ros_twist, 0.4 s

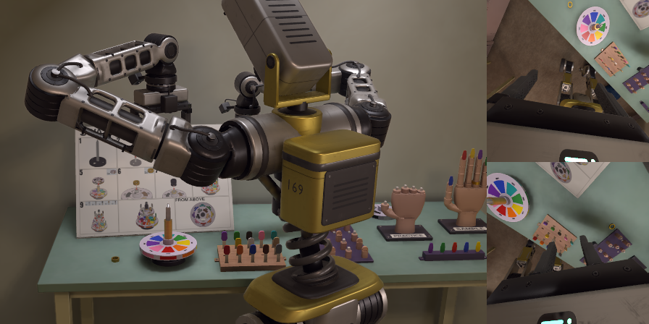R 396 -139 240, 0 0 -100, 39 -92 0, 46. L 295 171 365, 0 0 -100, 0 -100 0, 110. Base. Camera -931 851 774, 76 -57 -31, -59 -81 3

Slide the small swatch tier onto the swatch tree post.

right_twist: {linear: {x: -0.028, y: -0.227, z: -0.072}, angular: {x: 0.00, y: 0.00, z: 0.19}}
right_gripper: {position: 0.046}
left_twist: {linear: {x: 0.000, y: 0.000, z: 0.000}, angular: {x: 0.00, y: 0.00, z: 0.00}}
left_gripper: {position: 0.110}
cmd_vel: {linear: {x: 0.000, y: 0.000}, angular: {z: 0.000}}
